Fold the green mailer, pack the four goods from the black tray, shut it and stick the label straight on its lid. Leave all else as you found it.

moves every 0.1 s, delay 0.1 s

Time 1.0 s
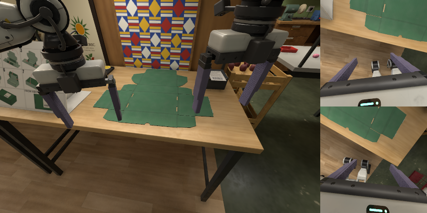C540 R540555316501600500598499521128e607501286 L452571318500600500598500521128e395520272

hold
B504500497
B515500490
B529500482
B543499474
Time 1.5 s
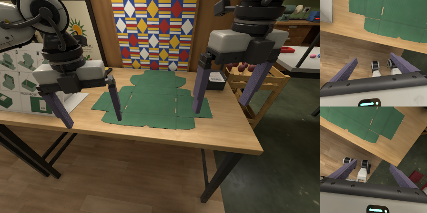C540 R540554317501600501598499521128e607501286 L452571318500600500598500521128e395521270

B552498467
R501501501 L501501501 B557498464
B558498463
L500500500 B555498465
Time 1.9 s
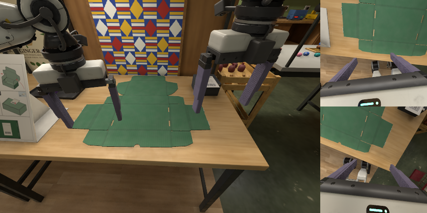C540 R540555316500600500598499521128e607501285 L452571318500600500598500521128e395520267

B548499469
B538499476
B525499484
R500499499
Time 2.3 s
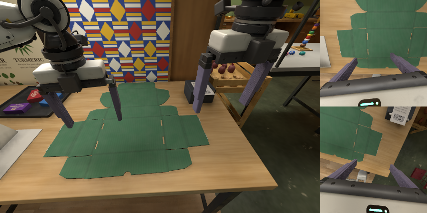C540 R540555316500600500598500521128e608501285 L452571318500600500598500521128e395520269

hold
hold
hold
hold
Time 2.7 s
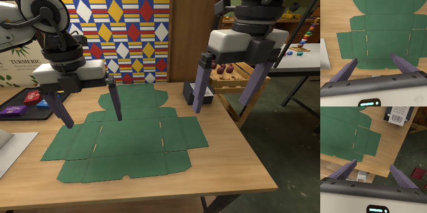C540 R540555316501600500598499521128e608501287 L452571318500600500598500521128e395520272

hold
R489509516500501500485 L489503516500502499479
R478519532500503501476 L477506532500503499468
R473523538499503501500 L472508538500504499500
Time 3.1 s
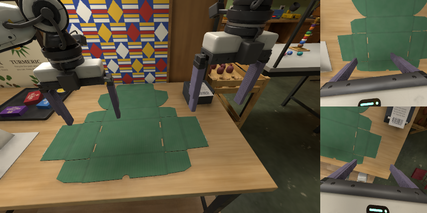C540 R537557321500600500598500520128e605501288 L448572323501600500598499520128e395521272

R474522537500503502476e472502521 L474507537501504499462
R474522537501503502500 L474507536501504499500
R473522537501503502494 L475510535501504499500
R474523537501503501500 L478516532501503499500
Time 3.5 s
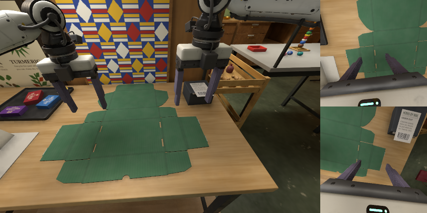C540 R525567337498600499599502515089e593502298 L437575339503600499599497514090e398524275

R475523536501503501500 L481521528501503500500
R476525533501502502500 L484527522501502500500
R479528530501502502500 L488530517501502500500
R484529524501502501500e477514511 L493520510
